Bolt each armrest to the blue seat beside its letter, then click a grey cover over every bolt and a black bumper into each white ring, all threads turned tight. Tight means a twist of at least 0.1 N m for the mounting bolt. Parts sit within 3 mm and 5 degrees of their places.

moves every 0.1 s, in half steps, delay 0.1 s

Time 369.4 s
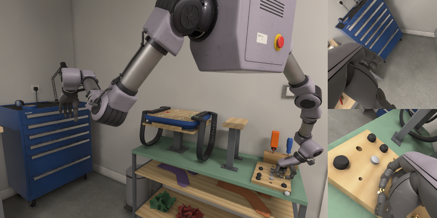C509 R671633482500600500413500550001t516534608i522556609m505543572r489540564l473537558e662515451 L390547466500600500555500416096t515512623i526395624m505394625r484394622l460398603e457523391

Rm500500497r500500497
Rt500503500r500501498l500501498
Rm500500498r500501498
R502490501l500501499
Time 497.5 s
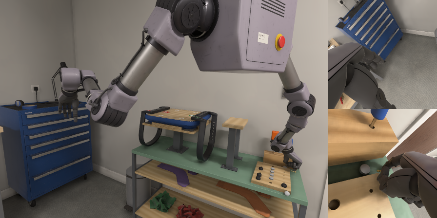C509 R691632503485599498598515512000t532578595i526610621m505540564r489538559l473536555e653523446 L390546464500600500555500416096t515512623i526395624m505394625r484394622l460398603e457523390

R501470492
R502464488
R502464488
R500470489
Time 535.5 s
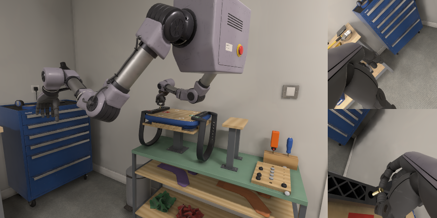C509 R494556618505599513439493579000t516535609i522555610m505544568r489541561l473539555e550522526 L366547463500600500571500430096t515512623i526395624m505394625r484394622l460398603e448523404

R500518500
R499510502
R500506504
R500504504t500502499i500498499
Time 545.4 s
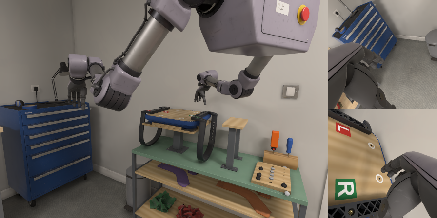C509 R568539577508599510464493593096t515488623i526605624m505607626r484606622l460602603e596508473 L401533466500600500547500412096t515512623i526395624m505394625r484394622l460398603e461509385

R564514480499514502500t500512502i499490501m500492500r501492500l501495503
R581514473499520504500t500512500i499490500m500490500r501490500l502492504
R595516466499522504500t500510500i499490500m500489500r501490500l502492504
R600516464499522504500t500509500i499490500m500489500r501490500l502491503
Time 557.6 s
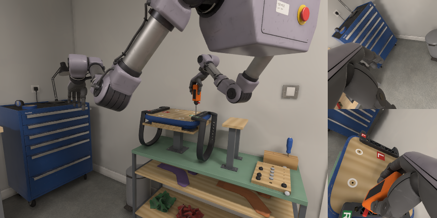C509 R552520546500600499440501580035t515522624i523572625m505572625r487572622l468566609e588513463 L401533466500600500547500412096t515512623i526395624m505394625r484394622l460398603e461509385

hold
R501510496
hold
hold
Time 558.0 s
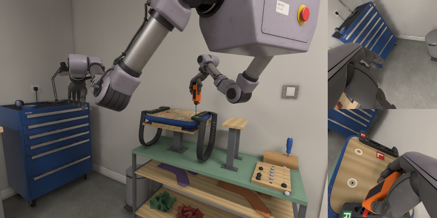C509 R552520546500600499441501580035t515522624i523572625m505572625r487572622l468566609e588513463 L401533466500600500547500412096t515512623i526395624m505394625r484394622l460398603e461509385

R501512498
Rt506546479i498471490
hold
R501510496498502499500
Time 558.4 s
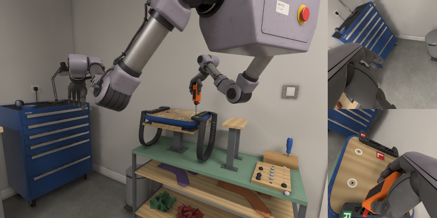C509 R552520546500600499441501580035t515522624i523572625m505572625r487572622l468566609e588513463 L401533466500600500547500412096t515512623i526395624m505394625r484394622l460398603e461509385

hold
R501512498
hold
hold
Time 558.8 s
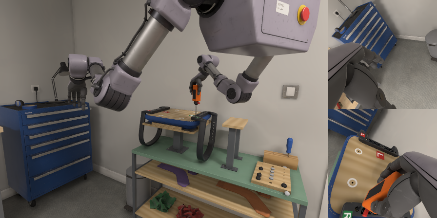C509 R552520546500600499441501581035t515522624i523572625m505572625r487572622l468566609e588513463 L401533466500600500547500412096t515512623i526395624m505394625r484394622l460398603e461509385

hold
hold
hold
hold
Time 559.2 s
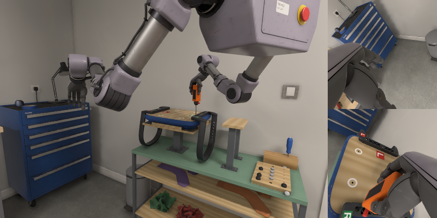C509 R552520546500600498441501581035t515522624i523572625m505572625r487572622l468566609e588513463 L401533466500600500547500412096t515512623i526395624m505394625r484394622l460398603e461509385

R501512496
R501512496500502500500
hold
hold
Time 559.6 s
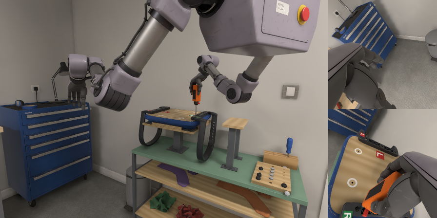C509 R552521546500600499442501581035t515522624i523572625m505572625r487572622l468566609e588513463 L401533466500600500547500412096t515512623i526395624m505394625r484394622l460398603e461509385

hold
hold
R503512499
hold
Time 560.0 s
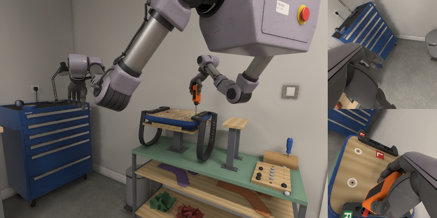C509 R552521546500600499442501581035t516522624i523572625m505572625r487572622l468566609e588513463 L401533466500600500547500412096t515512623i526395624m505394625r484394622l460398603e461509385

R501512496t505546479
hold
R501512496
hold
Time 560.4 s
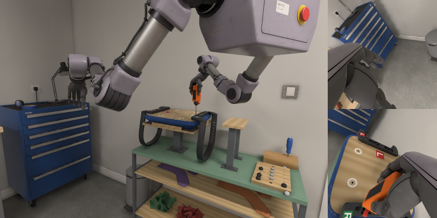C509 R552521546500600499442501581035t515522624i523572625m505572625r487572622l468566609e588514463 L401533466500600500547500412096t515512623i526395624m505394625r484394622l460398603e461509385

R501512498500502500500
hold
R501512496
hold
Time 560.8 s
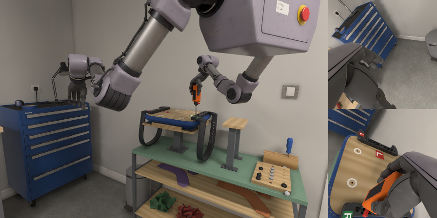C509 R552521546500600499443501582035t515522624i523572625m505572625r487572622l468566609e588514462 L401533466500600500547500412096t515512623i526395624m505394625r484394622l460398603e461509385

hold
hold
hold
R503512499
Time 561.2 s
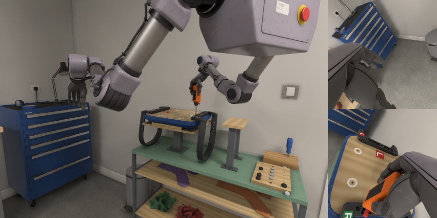C509 R552521546500600499443501582036t514522624i523572625m505572625r487573622l468566609e588514462 L401533466500600500547500412096t515512623i526395624m505394625r484394622l460398603e461509385

R503512499498502499500
hold
hold
R500498500500500500500t512547479i498475491r500491498
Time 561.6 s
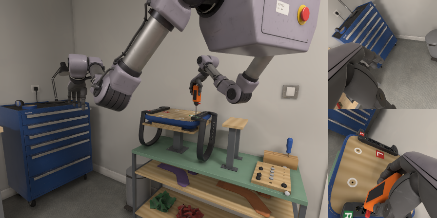C509 R552521546500600498442501582035t507520623i522568625m505572625r487575622l468566609e588514462 L401533466500600500547500412096t515512623i526395624m505394625r484394622l460398603e461509385

hold
Rt519549479i498479492r500490498
Rt521549478r500490498
hold
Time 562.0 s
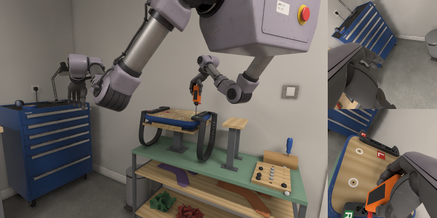C509 R552521546500600498441501581035t505520623i522567625m505572625r487576622l468566609e588513463 L401533466500600500547500412096t515512623i526395624m505394625r484394622l460398603e461509385

Rt522550478r500490498
R502500501500494500500
R503500499500480500500
R501500498500472500500t521550477r500491498
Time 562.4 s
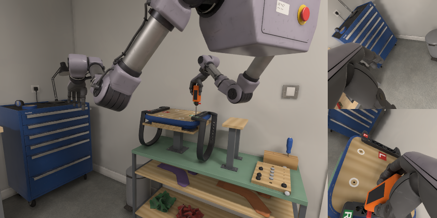C509 R552521546500600498434502575036t509520624i522568625m505572625r487575622l468566609e591513465 L401533466500600500547500412096t515512623i526395624m505394625r484394622l460398603e461509385

R501500498500468500500
R501500496500468500500t516549477i498475491r499492498
R501500496502468501500
R501496498502478501500t509547478i498472490r499494499
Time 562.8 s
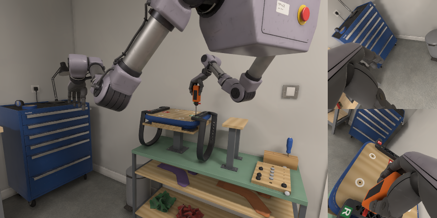C509 R553521546501600498417502556035t520521624i523572625m505571625r487570621l468566609e596512469 L401533466500600500547500412096t515512623i526395624m505394625r484394622l460398603e461509385

R500492500500492500500
R500478500t504546478i498470489r499496500
R499456502
R499448504500498500500t499547478i498472491r500495499
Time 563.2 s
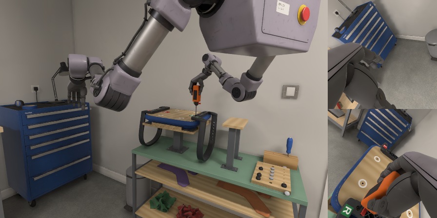C509 R553517545501600499415501552035t523522624i523572625m505570625r487568621l468566609e596510471 L401533466500600500547500412096t515512623i526395624m505394625r484394622l460398603e461509385

R499468502498490499500
R501480498498480499500
R502472501500470500500
R507460509500468500500
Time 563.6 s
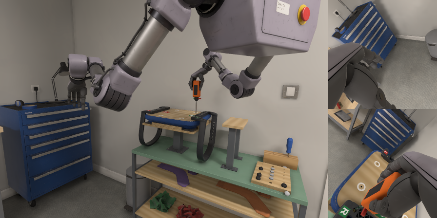C509 R553511545501600498409502540035t518522624i523572626m505572625r487570621l468566609e597507476 L401533466500600500547500412096t515512623i526395624m505394625r484394622l460398603e461509385

R515452517502468501500t504546478i498471490
R525464535502488501500
R534484556500514500500
R536500563500532500500t505546478
